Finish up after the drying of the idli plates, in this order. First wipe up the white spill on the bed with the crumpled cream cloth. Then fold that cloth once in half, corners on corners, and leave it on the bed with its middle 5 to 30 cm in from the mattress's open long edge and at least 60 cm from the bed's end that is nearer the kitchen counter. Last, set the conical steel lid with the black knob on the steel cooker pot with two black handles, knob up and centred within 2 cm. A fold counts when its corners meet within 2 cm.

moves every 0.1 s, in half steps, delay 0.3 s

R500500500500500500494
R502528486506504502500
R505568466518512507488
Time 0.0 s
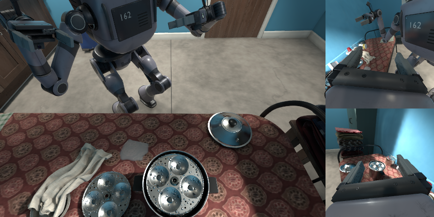C550 R422553357579507440445467424094e371622394 L507574430406510467474544586094e552612506

R509600456526518509500
R511610456528520509484
R513612462526520511500
R513612470526518511494
R515614476528518509500
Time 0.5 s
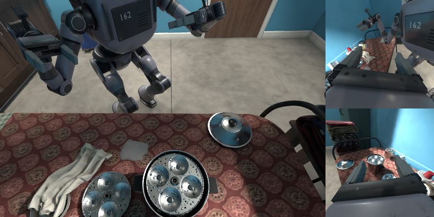C550 R423569350573519434439474425077e372627400 L507574430406510467474544586094e552612506

R515612478528520509495
R515610480528520511500
R513610478528518511494e517518531
R513610474528518509500e521518523
R513610472528518509494e522514515
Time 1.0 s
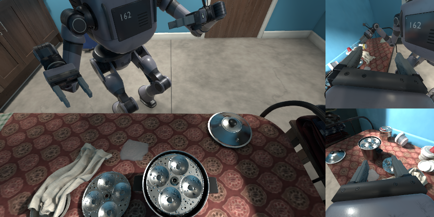C550 R427598342558542430428486432066e373636413 L507574430406510467474544586094e552611506

R513610472526520511500e522512509
R513608472526520511494e526508503
R515610472528518509500e530508497
R515610472528518509495e526504489
R515610472528518509500e505492476
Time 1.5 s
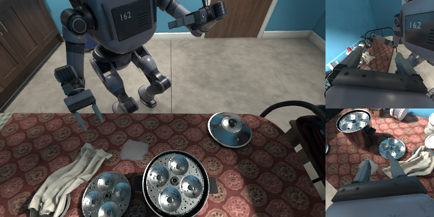C550 R431628335542563434418495443047e378640419 L507574430406510467474544586094e552612506

R515608474528518511500e485480460
R509580482520514509500e485480463
R502538492e493490482
hold
hold
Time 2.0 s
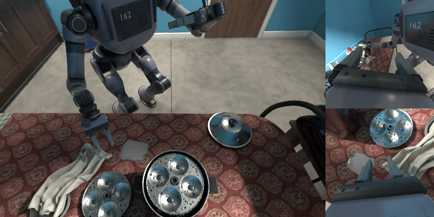C550 R434657328525581447410500457043e381639414 L507574430406510467474544586094e552611506

R500504500
R498532498e482494499
R496564496e478494503
R496568496
R498556500
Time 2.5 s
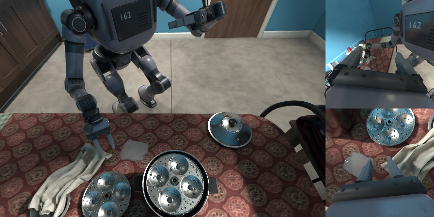C550 R434659327524582448409500458043e380638412 L507574430406510467474544586094e552612506

R500544500
R500536500
R500520500
R500512502502500500500
R500512502504500500485
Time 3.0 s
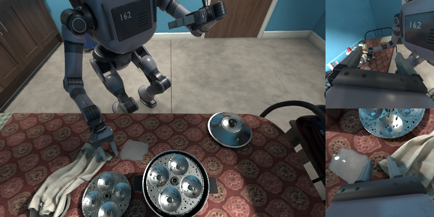C550 R433675327524582448409500458043e378638414 L507574430406510467474544586094e552611506

hold
hold
hold
R502512504502500498485
hold
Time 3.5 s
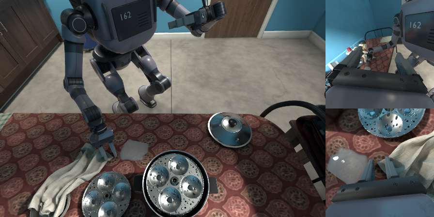C550 R433675326523582447409499458028e378638414 L507574430406510467474544586094e552612506

hold
hold
R504512504504500498493
R504512504504500500493
hold
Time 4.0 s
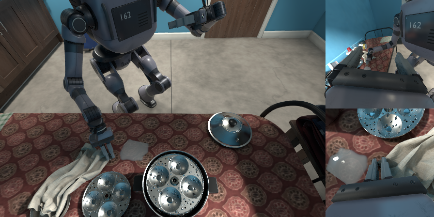C550 R433675326524581446409499458014e378638414 L507574430406510467474544586094e552612506

hold
hold
hold
hold
hold
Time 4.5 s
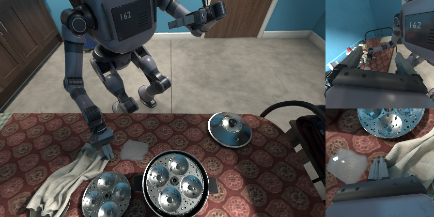C550 R433675326523581447409499458004e378638414 L507573430406510467474544586094e552612506

hold
hold
hold
hold
hold
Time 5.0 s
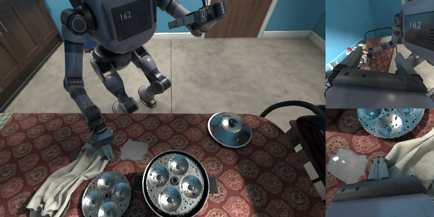C550 R433675326523581447409499458004e378638414 L507573430406510467474544586094e552611506

hold
hold
hold
hold
hold
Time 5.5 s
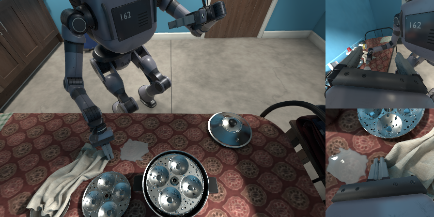C550 R433675326523581447409499458004e378638414 L507573430406510467474544586094e552611506

hold
hold
hold
hold
hold
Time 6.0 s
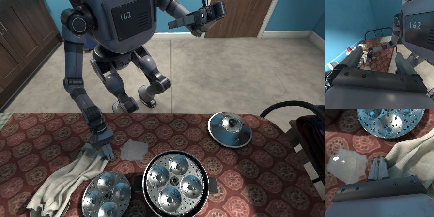C550 R433675326523581447409499458004e378638414 L507573430406510467474544586094e552611506

hold
hold
hold
hold
hold
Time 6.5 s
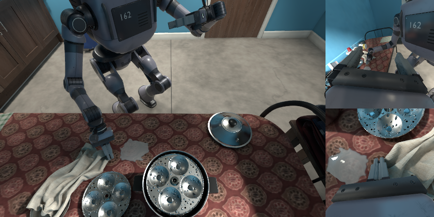C550 R433675326523581447409499458004e378638414 L507573430406510467474544586094e552611506

hold
hold
hold
hold
hold
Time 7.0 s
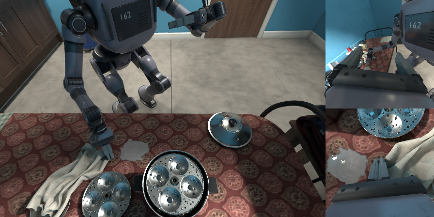C550 R433675326523581447409499458004e378638414 L507573430406510467474544586094e552611506

hold
hold
hold
hold
hold
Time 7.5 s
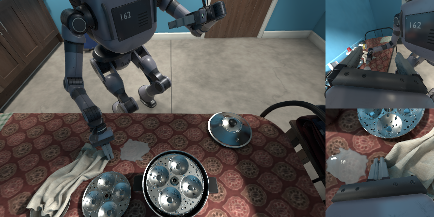C550 R433675326523581447409499458004e378638414 L507573430406510467474544586094e552611506

hold
hold
hold
hold
hold
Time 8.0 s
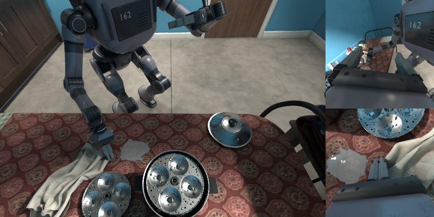C550 R433675326523581447409499458004e378638414 L507573430406510467474544586094e552611506

hold
hold
hold
hold
hold
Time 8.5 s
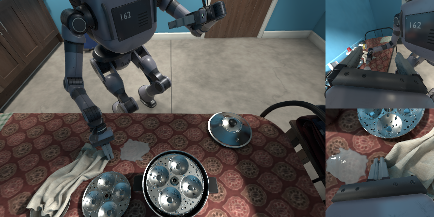C550 R433675326523581447409499458004e378638414 L507573430406510467474544586094e552611506

hold
hold
hold
hold
hold
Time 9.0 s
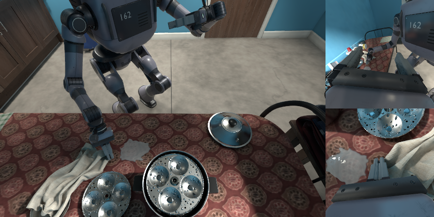C550 R433675326523581447409499458004e378638414 L507573430406510467474544586094e552611506

hold
R532508509502498498500
R560506514e522502487
R578502517500500496500e509486464
R576500516500500498495e496470446
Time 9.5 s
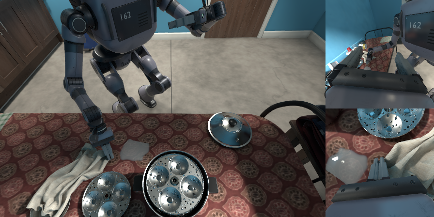C550 R433675326523581447409499458004e378638414 L507573430406510467474544586094e552611506

R574500514500498498500e498464436
R572498512e508464436
R570496510e520466443
R570496508498498498500e530470451
R568498506e535476459
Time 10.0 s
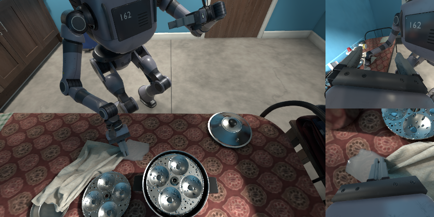C550 R452675329524580446409499458004e380634404 L507574430406510467474544586094e552611506

R568498504498496498500e541480465
R568498502498494498500e547482472
R568500502498494498500e549484478
R568500502498496498500e553486482
R568500502498496498500e554488486
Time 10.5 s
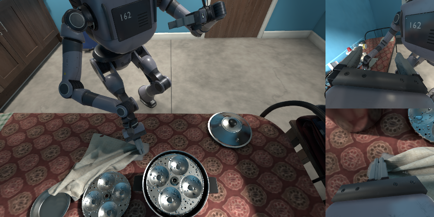C550 R470674331526579445410500456002e389627392 L507574430406510467474544586094e552612506

R568498502498494498500e556488490
R568500502498494498500e558488494
R566500500496496498500e560486496
R566500500496496498500e562486500
R566498500498496498500e564486502
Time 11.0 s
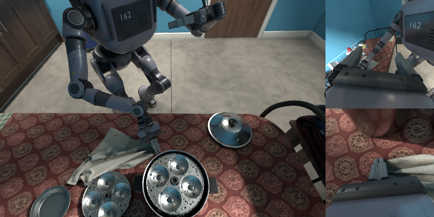C550 R488674331530578445412500453002e403623387 L507573430406510467474544586094e552612506

R566500504498496498500e564482502
R556500510498494500500e552478500
R541498519498494500500e534480497
R517498537502492500500e498484486
R492502554504490502500e471488479
